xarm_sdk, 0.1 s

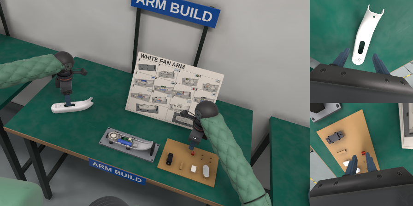R 361 -711 75, 1 1 -100, 64 -77 -1, 26. L 804 -272 73, 0 0 -100, -99 16 0, 70. Base. Camera -143 -172 964, 61 -38 -69, -41 -90 13
right.set_servo_cartesian([360.8, -711.4, 75.1, -179.7, -0.9, 40.0])
right.set_gripper_position(199)
left.set_servo_cartesian([803.5, -272.2, 73.5, 179.8, 0.1, -99.4])
left.set_gripper_position(538)
base.move(0.0, 0.0, 0.0)

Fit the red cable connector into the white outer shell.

right.set_servo_cartesian([353.8, -722.4, 61.0, -180.0, -0.3, 43.8])
left.set_servo_cartesian([803.7, -272.0, 73.3, 179.8, 0.1, -99.4])
